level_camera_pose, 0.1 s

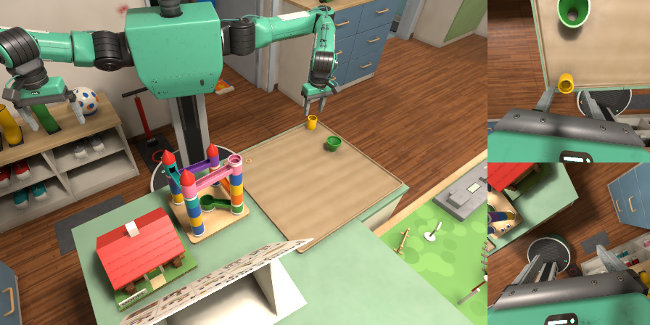R -513 489 641, 0 100 0, -97 0 -23, 110. L 273 701 980, -1 100 0, -94 -1 -35, 54. Base. Camera 1561, -1 71 70, 100 1 0
R372622410500600500403500477110 L568675495499600500406499465054 B500500500

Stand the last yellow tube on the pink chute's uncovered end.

L569678496500600500406500465054
